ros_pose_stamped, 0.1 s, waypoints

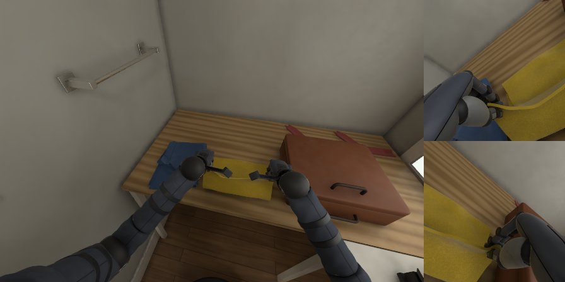R 524 -191 915, 19 -2 -98, 97 -12 19, 0, tips 13 41 124, 24 49 125, 6 52 126, -10 43 56, -22 42 51. L 548 61 915, 19 -2 -98, -98 12 -19, 0, tips 14 -39 125, 21 -54 126, 3 -48 126, -13 -47 122, -27 -49 109. Base. Head 6 43. Camera 132 7 1464, 73 7 -68, 10 -100 0
right_pose: {position: {x: 0.5240, y: -0.1910, z: 0.9154}, orientation: {x: 0.746, y: 0.660, z: 0.064, w: 0.071}}
right_gripper: {position: 0.0000}
right_thumb: {thumb_x: 0.0129, thumb_y: 0.0406, thumb_z: 0.1245}
right_index: {index_x: 0.0237, index_y: 0.0489, index_z: 0.1251}
right_middle: {middle_x: 0.0065, middle_y: 0.0517, middle_z: 0.1264}
right_ring: {ring_x: -0.0100, ring_y: 0.0433, ring_z: 0.0559}
right_little: {little_x: -0.0219, little_y: 0.0418, little_z: 0.0510}
left_pose: {position: {x: 0.5479, y: 0.0606, z: 0.9154}, orientation: {x: -0.661, y: 0.744, z: -0.070, w: 0.064}}
left_gripper: {position: 0.0000}
left_thumb: {thumb_x: 0.0140, thumb_y: -0.0394, thumb_z: 0.1253}
left_index: {index_x: 0.0213, index_y: -0.0538, index_z: 0.1264}
left_middle: {middle_x: 0.0027, middle_y: -0.0481, middle_z: 0.1258}
left_ring: {ring_x: -0.0127, ring_y: -0.0470, ring_z: 0.1220}
left_little: {little_x: -0.0275, little_y: -0.0488, little_z: 0.1094}
base: {forward: 0.0000, left: 0.0000, turn_left: 0.000}
head: {pan: 0.098, tilt: 0.752}

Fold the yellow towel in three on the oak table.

right_pose: {position: {x: 0.5748, y: -0.1960, z: 0.8854}, orientation: {x: 0.749, y: 0.662, z: -0.016, w: -0.021}}
right_gripper: {position: 0.0008}
right_thumb: {thumb_x: 0.0215, thumb_y: 0.0839, thumb_z: 0.0981}
right_index: {index_x: 0.0171, index_y: 0.0281, index_z: 0.1138}
right_middle: {middle_x: 0.0036, middle_y: 0.0297, middle_z: 0.1121}
right_ring: {ring_x: -0.0098, ring_y: 0.0437, ring_z: 0.0554}
right_little: {little_x: -0.0215, little_y: 0.0414, little_z: 0.0512}
left_pose: {position: {x: 0.5986, y: 0.0555, z: 0.8854}, orientation: {x: -0.663, y: 0.748, z: 0.020, w: -0.019}}
left_gripper: {position: 0.0003}
left_thumb: {thumb_x: 0.0212, thumb_y: -0.0859, thumb_z: 0.0970}
left_index: {index_x: 0.0186, index_y: -0.0264, index_z: 0.1126}
left_middle: {middle_x: 0.0058, middle_y: -0.0348, middle_z: 0.1177}
left_ring: {ring_x: -0.0127, ring_y: -0.0469, ring_z: 0.1220}
left_little: {little_x: -0.0271, little_y: -0.0499, little_z: 0.1092}
base: {forward: -0.0002, left: 0.0000, turn_left: 0.000}
head: {pan: 0.097, tilt: 0.761}
